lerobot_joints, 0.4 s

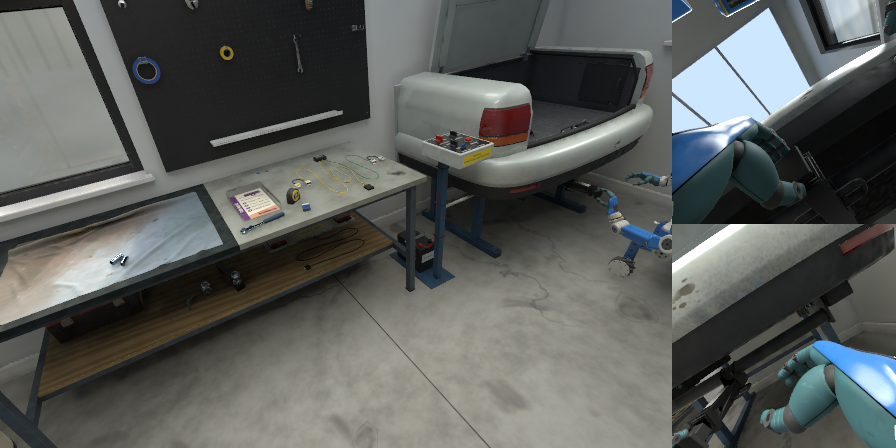R joints -25 7 -15 136 29 -30 51, 444 -74 163, 47 85 -22, 88 -46 11, 48, tips 16 15 124, 21 78 125, 4 78 126. L joints -10 22 -27 98 29 57 -18, 494 159 131, 98 -17 13, 13 -4 -99, 42, tips 16 -18 124, 22 -75 126, 5 -76 125. Torso joints 110. Base. Camera -402 2394 1262, 76 -38 -52, -50 -86 -10
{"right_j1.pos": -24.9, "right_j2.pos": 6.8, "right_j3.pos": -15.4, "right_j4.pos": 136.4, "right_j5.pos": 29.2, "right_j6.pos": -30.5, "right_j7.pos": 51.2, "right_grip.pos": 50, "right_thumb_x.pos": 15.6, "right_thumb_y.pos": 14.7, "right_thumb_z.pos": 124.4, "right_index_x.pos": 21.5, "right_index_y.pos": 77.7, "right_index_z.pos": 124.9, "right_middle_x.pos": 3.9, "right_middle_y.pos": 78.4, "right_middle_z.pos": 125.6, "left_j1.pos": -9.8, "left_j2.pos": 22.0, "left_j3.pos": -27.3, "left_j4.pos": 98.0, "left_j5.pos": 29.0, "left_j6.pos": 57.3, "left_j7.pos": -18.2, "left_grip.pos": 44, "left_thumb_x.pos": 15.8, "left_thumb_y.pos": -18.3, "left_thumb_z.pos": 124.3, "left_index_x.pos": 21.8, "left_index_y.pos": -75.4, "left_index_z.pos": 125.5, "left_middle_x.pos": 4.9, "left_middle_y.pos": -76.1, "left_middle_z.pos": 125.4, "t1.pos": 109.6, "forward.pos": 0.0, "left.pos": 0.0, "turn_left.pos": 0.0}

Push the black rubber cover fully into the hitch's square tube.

{"right_j1.pos": -24.9, "right_j2.pos": 6.8, "right_j3.pos": -15.4, "right_j4.pos": 136.3, "right_j5.pos": 29.2, "right_j6.pos": -30.5, "right_j7.pos": 51.2, "right_grip.pos": 50, "right_thumb_x.pos": 15.7, "right_thumb_y.pos": 14.7, "right_thumb_z.pos": 124.4, "right_index_x.pos": 21.4, "right_index_y.pos": 77.8, "right_index_z.pos": 124.9, "right_middle_x.pos": 3.9, "right_middle_y.pos": 78.3, "right_middle_z.pos": 125.7, "left_j1.pos": -13.7, "left_j2.pos": 15.0, "left_j3.pos": -24.4, "left_j4.pos": 104.8, "left_j5.pos": 32.0, "left_j6.pos": 45.3, "left_j7.pos": -28.5, "left_grip.pos": 29, "left_thumb_x.pos": 17.9, "left_thumb_y.pos": -50.7, "left_thumb_z.pos": 114.4, "left_index_x.pos": 20.2, "left_index_y.pos": -53.3, "left_index_z.pos": 119.6, "left_middle_x.pos": 4.8, "left_middle_y.pos": -64.0, "left_middle_z.pos": 122.1, "t1.pos": 109.5, "forward.pos": 0.1, "left.pos": -0.1, "turn_left.pos": 0.0}
